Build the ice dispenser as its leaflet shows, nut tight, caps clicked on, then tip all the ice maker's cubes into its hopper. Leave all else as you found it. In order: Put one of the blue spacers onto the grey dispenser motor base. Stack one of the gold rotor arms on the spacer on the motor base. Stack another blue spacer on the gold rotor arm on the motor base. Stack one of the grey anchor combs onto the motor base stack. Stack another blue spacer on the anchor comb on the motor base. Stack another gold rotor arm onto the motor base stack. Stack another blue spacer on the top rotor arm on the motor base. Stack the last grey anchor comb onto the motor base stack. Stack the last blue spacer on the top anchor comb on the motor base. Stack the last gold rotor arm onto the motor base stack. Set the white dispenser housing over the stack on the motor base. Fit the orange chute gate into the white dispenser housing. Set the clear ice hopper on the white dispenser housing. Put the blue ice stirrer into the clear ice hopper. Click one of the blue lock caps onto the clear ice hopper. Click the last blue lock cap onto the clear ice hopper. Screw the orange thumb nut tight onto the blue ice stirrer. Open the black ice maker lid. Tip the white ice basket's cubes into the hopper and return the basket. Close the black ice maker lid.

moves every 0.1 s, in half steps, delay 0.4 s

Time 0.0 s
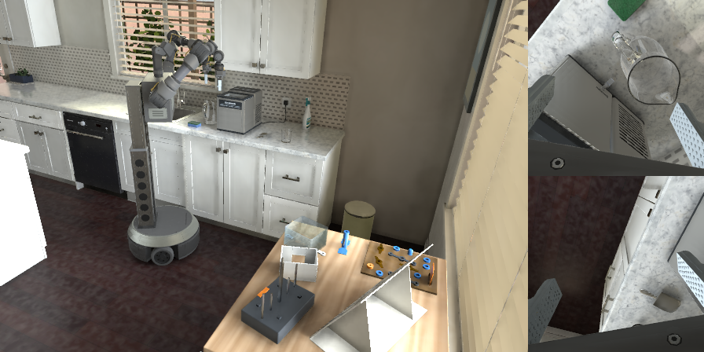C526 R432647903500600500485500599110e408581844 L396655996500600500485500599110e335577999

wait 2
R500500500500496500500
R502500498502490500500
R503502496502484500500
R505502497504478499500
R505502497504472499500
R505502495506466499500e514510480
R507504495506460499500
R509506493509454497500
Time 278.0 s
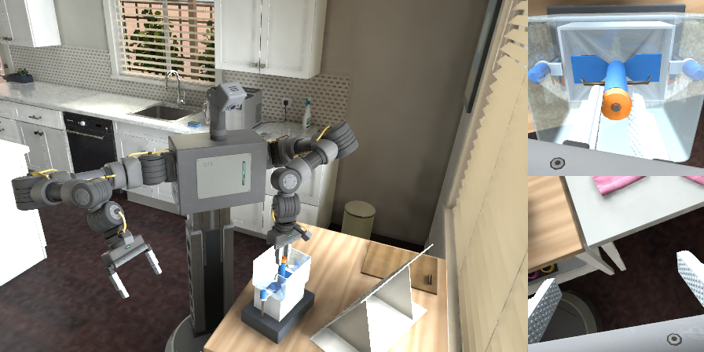C526 R422694455548582469446500416110e332644498 L524705500500600500416500446024e567607536

L500500500500608500500
L500500500500608500500
L500500500500598500500
L500500500500578500500
L500500500500564500500e487488504
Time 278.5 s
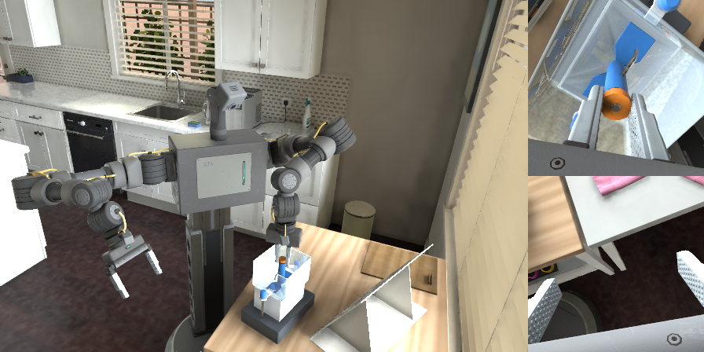C526 R422694455548582469446500416110e332644498 L524705500500600500407500538024e564603536

L500500500500558500500
L500500500500550500500
L500500500500496500500
hold
hold
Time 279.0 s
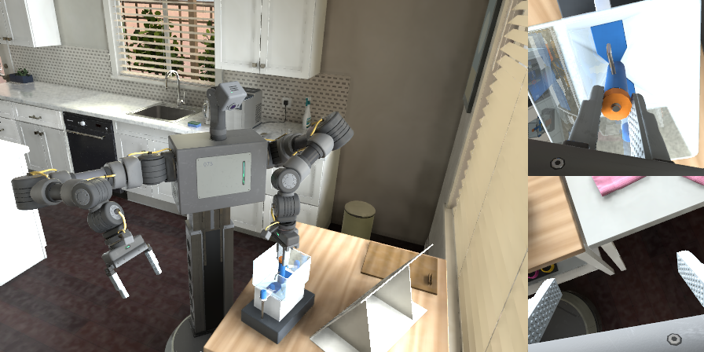C526 R422694455548582469446500416110e332644498 L524705500500600500458500591024e561600537

hold
hold
L500500500500496500516
hold
hold
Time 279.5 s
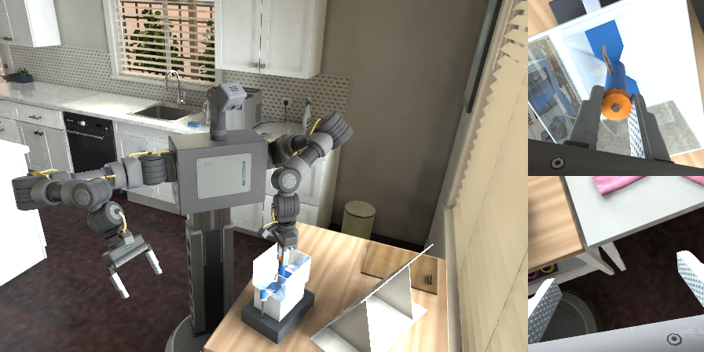C526 R422694455548582469446500416110e332644498 L524705500500600500467500594024e561600537

L500494500
L500462500
L502424500498496502540
L510400504490492512540
L518408515482488523540e577460586
L527434521479488531540
L532440514476488532540
L531442507476486532533
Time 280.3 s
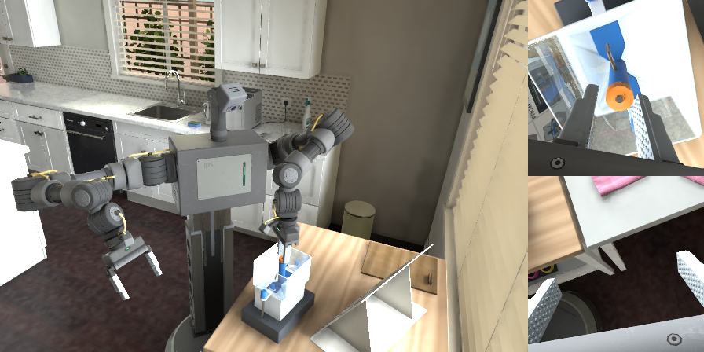C526 R422694454548582469446500416110e332644498 L525697499499600499465501594040e562597540

R506498499500502500500 L527440509479486531500
R534482512498510498500 L524436512479486531500
R569464524494518497500 L524432514477488530500
R595454528494524497500 L530434513476486532500e566536599
R603452526495524495500e605420429 L534436512476486532500
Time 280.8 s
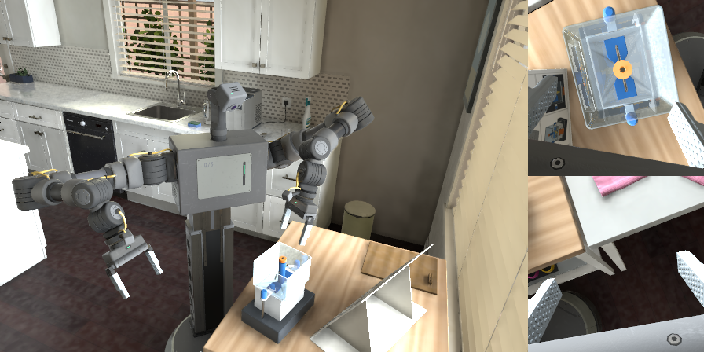C526 R423694455548582469446500416110e332644498 L532678503472593476452508587109e589594568

R603452526495524495500e622388440 L534436512478486533500
R595452528495526495500e637364458 L529434511477488530500
R592452530495526495500e651352481 L526432513477488530500
R592452530495526495500e660344511 L528432515477486530500
R594452530495524495500e662350538 L532430514476486532500
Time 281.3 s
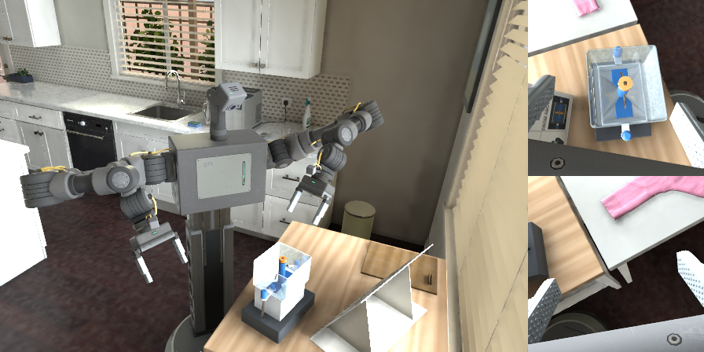C526 R442685461545579458433499426110e348635485 L538663506455577456440510579109e603601588

R597452529495524495500e660378550 L534432514476488532500
R595454528495524495500e656400563 L532432514477488530500
R593454528495526495500e647414576 L530432513477486530500
R591454528495526495500e635434580 L530430513477486530500
R586456529497522495500e616458570 L530434513479488531500
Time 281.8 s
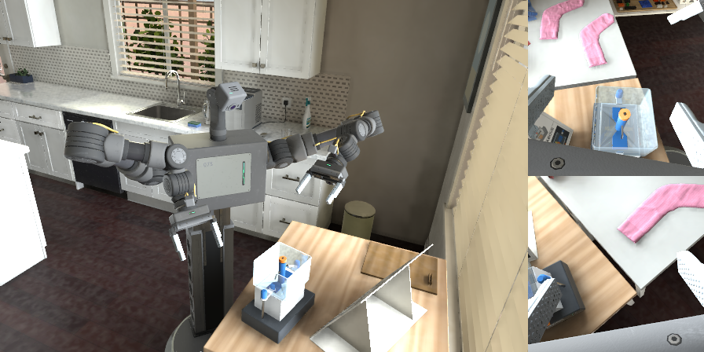C526 R465673468537575445418499443110e386598483 L546645509443552436429508570109e612615609

R557472520496514497500e572480543 L521456508486492520500
R523490508e528494517
R499500496e502500502 L495498495
hold
hold
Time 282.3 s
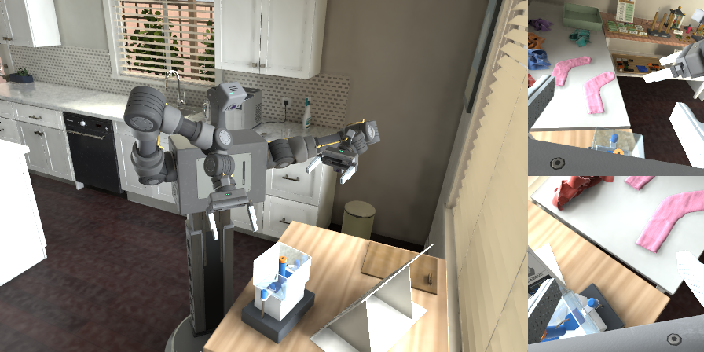C526 R489661475527571435408500461110e421578501 L554629513441522422420500560109e616630624

hold
R505498505500500500500 L505500505
R506498503 L505502505
hold
R498500500
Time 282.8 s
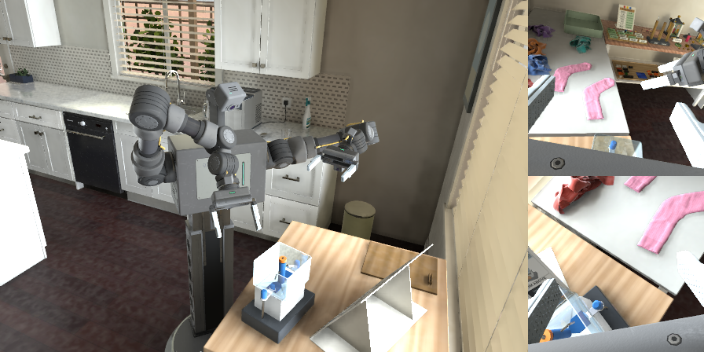C526 R489661475527570434407500462110e425578503 L554628512442521422420500560109e616631625

hold
hold
hold
R502496500 L502498500
R500486500e500486500 L500486500e500488500
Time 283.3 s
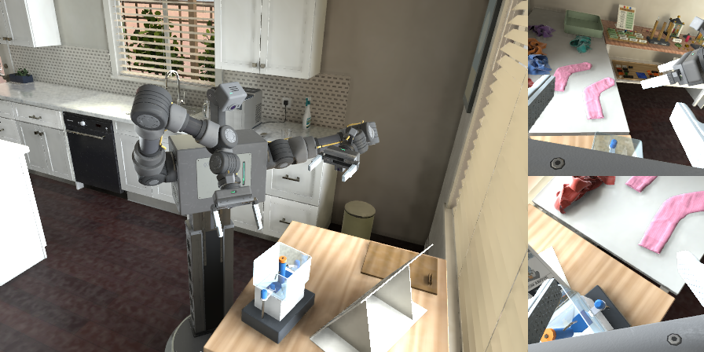C526 R490661475527571434407500462110e425578503 L554628513441521422420500560109e616631625

R498470500e500468500 L498468500e500470500
R498454500e498456500 L498452500e500456500
R498444502e493452503 L498444502e500452500
R500450502e496456501 L500450502e500456500
R500456500e498458500 L500458500e500458500
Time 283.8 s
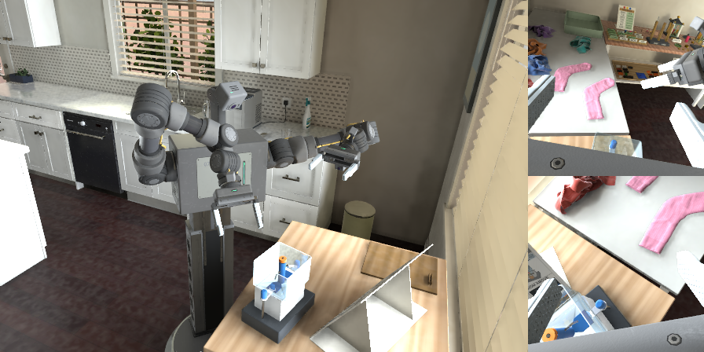C526 R490659475527571434407500462110e425577503 L555626513441521422420500560109e616631625

R500462500e500460498 L500462498e500460500
R500462498e500458498 L500462498e500460502
R498472500e507464495 L500472500e502466502
Re507480495 Le501482504
hold
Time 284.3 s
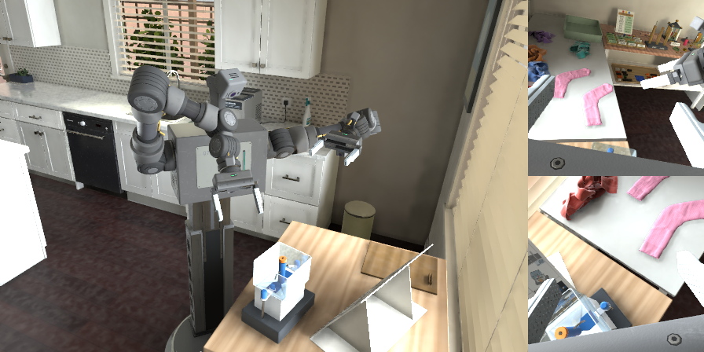C526 R490646476527571434407500462110e424565504 L554614513441521422420500560109e616619625

hold
R502498498
L498498500
hold
B496500500
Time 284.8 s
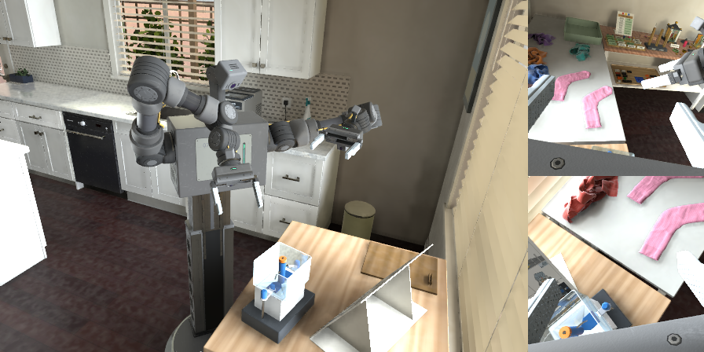C526 R490642476527571434407500462110e425559503 L555610513442521422420500560109e616613625

B488500500
B477500500
L497496508498500500500 B467500500
B457500501
B449500501
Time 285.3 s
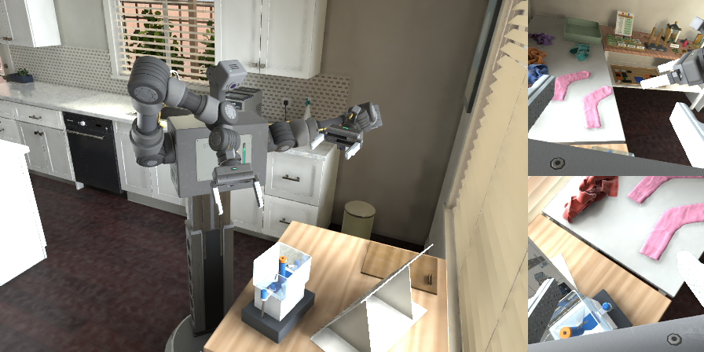C526 R490642476527571435407500462110e424559505 L554610513441521422420499560109e615613627

B441500501
B436500500
B432500500
B428500500
B427500500
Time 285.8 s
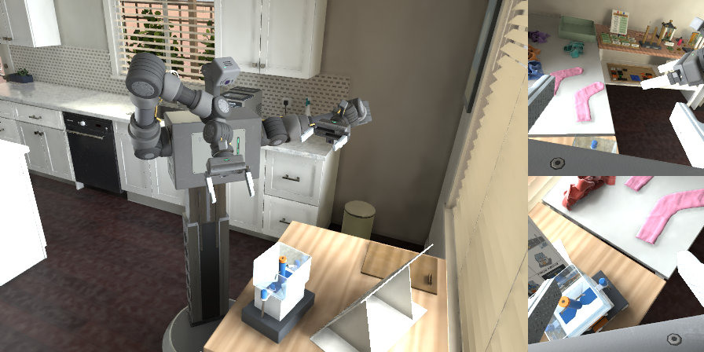C526 R482642495527571434407500462110e418559520 L547609532441521422420500560109e609613642

B427500500
B430500500
B434500500
R501502496 B439500500
B446500500
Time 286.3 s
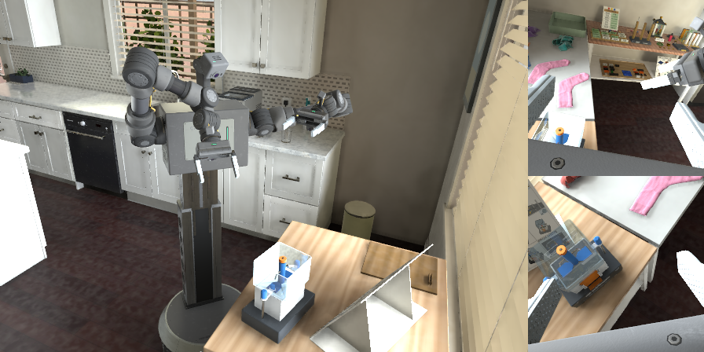C526 R469642528527571434407500462110e405559552 L533609565441521422420500560109e596613675

B453500500
B463500500
B472500500
B483500500
B492500500
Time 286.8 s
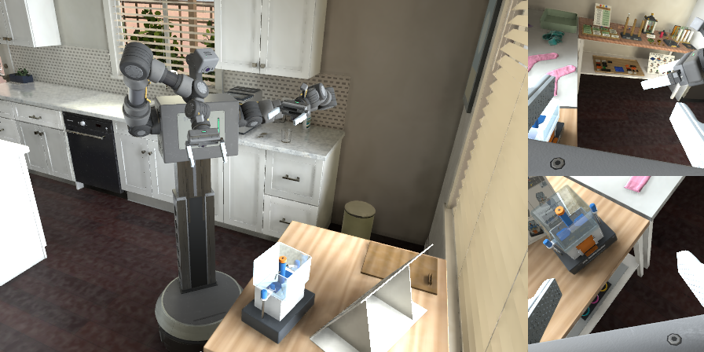C526 R456642560527570434407500462110e391559587 L520609597442521422420500560109e582613709

B495500504
B491500511
B483500520
B475499528
R497492516 L497494520 B468499537
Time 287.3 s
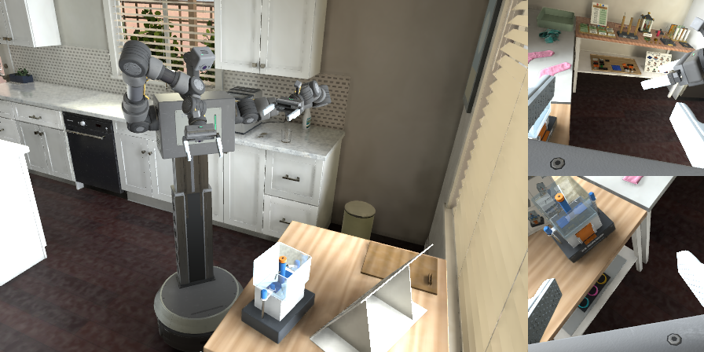C526 R453642568527570434408500462110e388559595 L517609605442521421420500560109e578613718

B461499544
B455498550
R500502500 B449497557
B445497563
L497498506 B440496567
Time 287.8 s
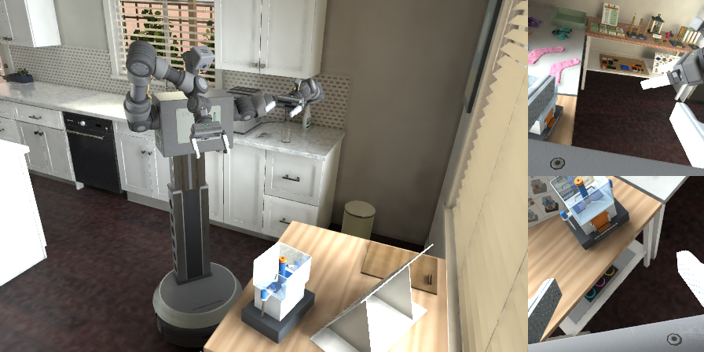C526 R461642584534571438412500452110e393559604 L521609628450521416414500551109e569613746

B435496573
R495496505 B431495577
B428495579
B426494583
B424494585
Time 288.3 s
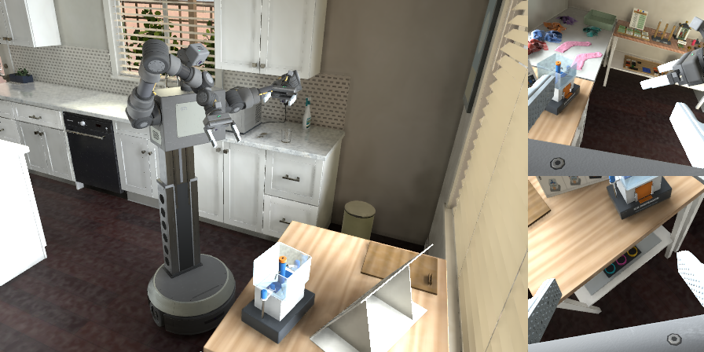C526 R471642621547571447425500434110e401559626 L520610678471521407405500530109e539613805

L494498499 B424494585
B423494585
B422493587
B424494585
B426494581
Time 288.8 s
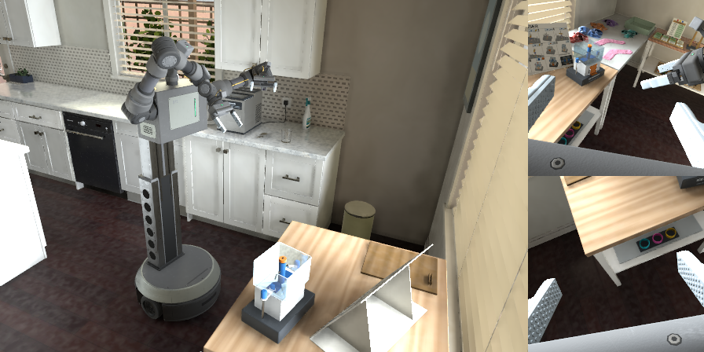C526 R470642672560571463448500415110e402559656 L500609741499521402400500501109e482613867

B428494579
B432494576
B435495571
B439496566
B444496561
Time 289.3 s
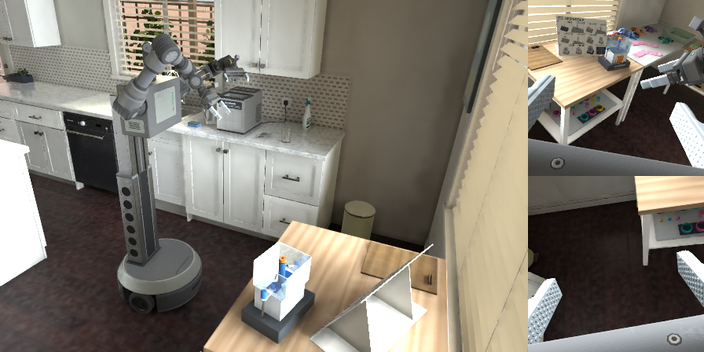C526 R456642718568570481473500404110e396559680 L466609792526520406404500473109e422613904

B449496556
L505500495 B455497550
B461498541
R505502495 B468498533
B475498526
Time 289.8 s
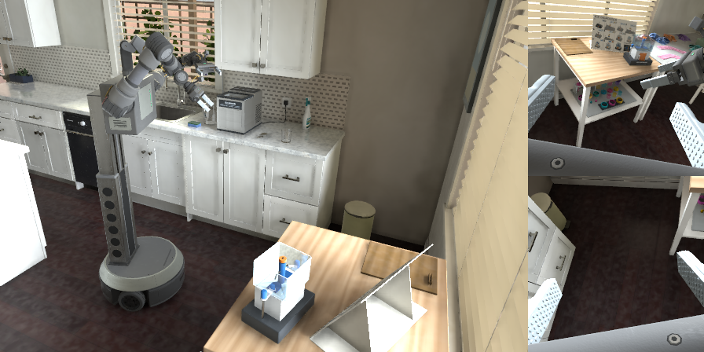C526 R433642753571570498498500400110e384559702 L424609827549521415413500450109e352613926

L507502495 B483499517
R507502497 L509502495 B490499509
B497499505
B504499508
R504502499 B513499517
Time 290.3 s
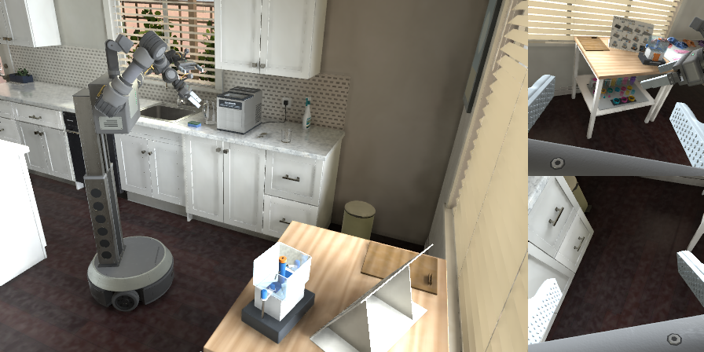C526 R416642770571570508512500401110e373559714 L397609842560520423421500439109e306613930

B521500530
R503502505 L503502505 B529500544
B536501554
B544502561
B550503570
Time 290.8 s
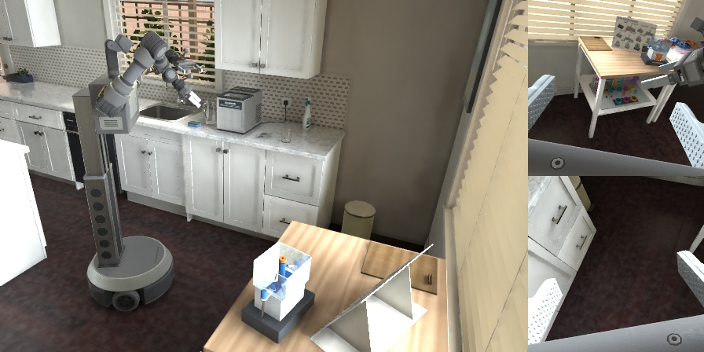C526 R420642772570570510515500401110e378559717 L399609844562521424423500437109e305613931

R504500503 L502500502 B556504577
B561505582
B565506586
L499502506 B569507589
B571507590
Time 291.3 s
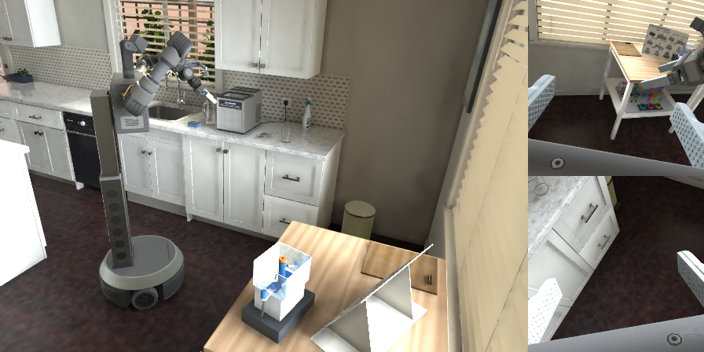C526 R437642799567570522531500405110e402559734 L404609866574521436435500424109e298613935

R497500504 B572508589
B572508588
B571507586
B570507582
B566507578
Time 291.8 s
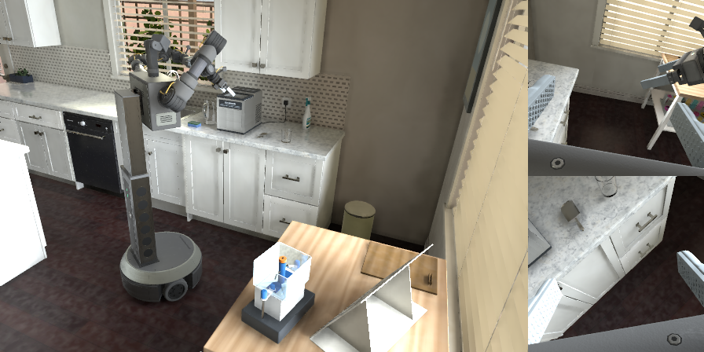C526 R455642851558571541558500418110e440559776 L404609905590521461460500408109e282613939

B563506574
B559505566
B553505560
L501498494 B547504555
R499498496 B540503545
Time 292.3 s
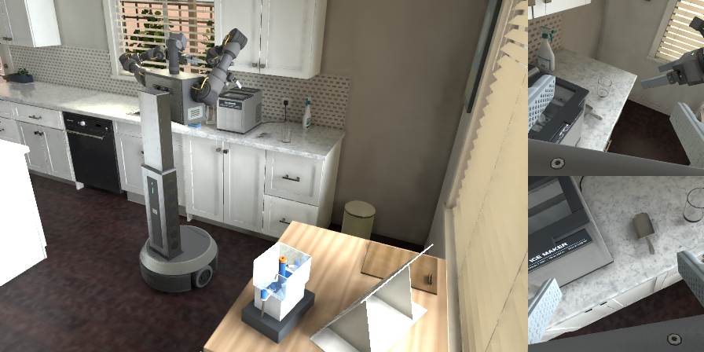C526 R457642908543571557580500440110e465559833 L392609944597521490489500401109e265613939

R499498494 B533503535
B525502527
R501498494 B517502516
R501496492 L503498494 B509502507
hold
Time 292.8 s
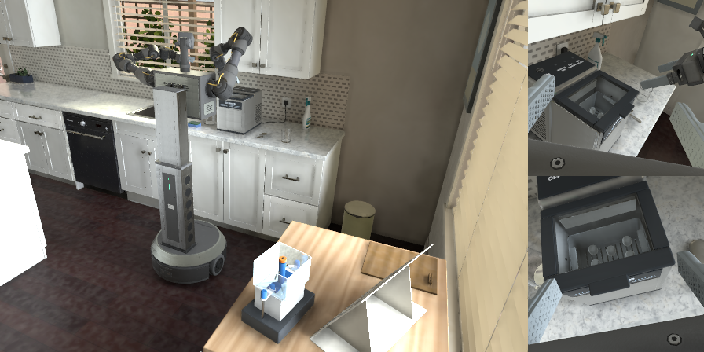C526 R449642946530571564590500457110e472559876 L378610968597521510510500401109e254613937

hold
hold
hold
L498500502
hold
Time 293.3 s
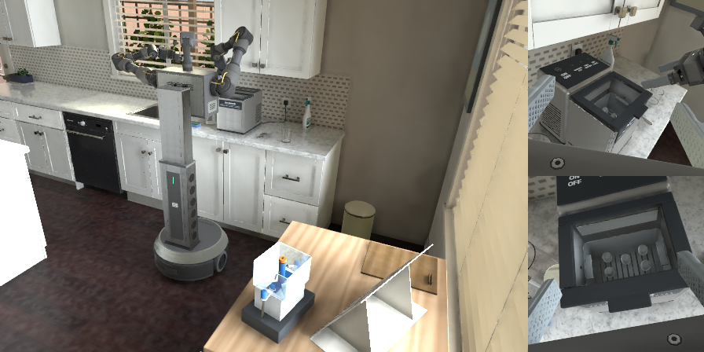C526 R447642954528571565592500461110e474559889 L376610974597521514514500401109e252613937

hold
R502500498
hold
hold
R498530498502500500476e474498508 B500500500
